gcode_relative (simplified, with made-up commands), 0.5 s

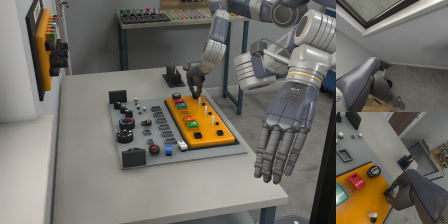R 388 -308 54, -10 -5 -99, 33 -94 2, 7, tips 14 32 124, 15 63 125, 6 45 63, -10 43 56, -22 42 51. L 473 506 281, 0 0 -100, -73 -68 0, 96, tips 15 12 123, 21 -106 124, 4 -106 125, -13 -107 122, -28 -104 102. Base. Camera 785 1051 673, -18 -88 -45, -98 21 -1

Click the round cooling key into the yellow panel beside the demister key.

T1 G91 G1 X-0.5 Y-0.3 Z6.2 A0.0 B0.0 C0.0 S0.0
T2 G91 G1 X-0.4 Y-0.5 Z0.4
